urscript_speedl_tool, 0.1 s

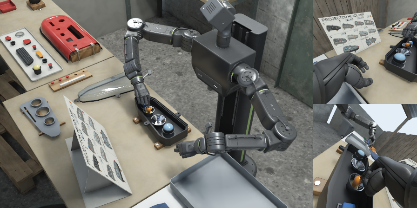R -72 1229 1353, 17 94 -28, 31 -33 -89, 0, tips 18 37 67, 14 41 105, 5 37 63, -8 33 55, -19 32 50. L 88 1190 1040, -5 84 54, 100 0 10, 24, tips 13 -21 105, 20 -58 106, 5 -57 105, -8 -34 55, -18 -32 50. Base. Camera 1311, -2 67 74, 100 3 0

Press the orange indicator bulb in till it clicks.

speedl(in_tool([0.003, 0.011, -0.039, 0.00, 0.00, 0.00]), a=5) # right
rq_move(255) # right
set_thumb([0.000, 0.000, 0.000]) # right
set_index([0.000, 0.000, 0.000]) # right
set_middle([0.000, 0.000, 0.000]) # right
set_ring([0.000, 0.000, 0.000]) # right
set_little([0.000, 0.000, 0.000]) # right
speedl(in_tool([0.000, 0.000, 0.000, 0.00, 0.00, 0.00]), a=5) # left
rq_move(179) # left
set_thumb([0.000, 0.000, 0.000]) # left
set_index([0.000, 0.000, 0.000]) # left
set_middle([0.000, 0.000, 0.000]) # left
set_ring([0.000, 0.000, 0.000]) # left
set_little([0.000, 0.000, 0.000]) # left
set_base([0.000, 0.000, 0.00])
